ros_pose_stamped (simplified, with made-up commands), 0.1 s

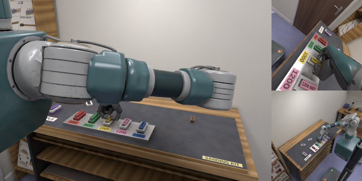R 425 -61 38, 0 0 -100, -1 100 0, 3, tips 17 34 105, 18 60 106, 7 44 71, -10 40 63, -21 39 57. Base. Camera -244 -396 456, 89 29 -36, 32 -95 1
pose: {position: {x: 0.4254, y: -0.0611, z: 0.0381}, orientation: {x: -0.004, y: 1.000, z: 0.002, w: 0.002}}
gripper: {position: 0.0033}
thumb: {thumb_x: 0.0175, thumb_y: 0.0335, thumb_z: 0.1053}
index: {index_x: 0.0183, index_y: 0.0601, index_z: 0.1063}
middle: {middle_x: 0.0067, middle_y: 0.0436, middle_z: 0.0705}
ring: {ring_x: -0.0097, ring_y: 0.0405, ring_z: 0.0627}
little: {little_x: -0.0213, little_y: 0.0393, little_z: 0.0566}
base: {forward: 0.0000, left: 0.0000, turn_left: 0.000}

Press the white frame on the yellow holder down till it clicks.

pose: {position: {x: 0.4254, y: -0.0611, z: 0.0403}, orientation: {x: -0.004, y: 1.000, z: 0.002, w: 0.002}}
gripper: {position: 0.0032}
thumb: {thumb_x: 0.0174, thumb_y: 0.0342, thumb_z: 0.1053}
index: {index_x: 0.0183, index_y: 0.0606, index_z: 0.1069}
middle: {middle_x: 0.0067, middle_y: 0.0435, middle_z: 0.0683}
ring: {ring_x: -0.0097, ring_y: 0.0405, ring_z: 0.0613}
little: {little_x: -0.0203, little_y: 0.0403, little_z: 0.0549}
base: {forward: 0.0000, left: 0.0001, turn_left: 0.000}
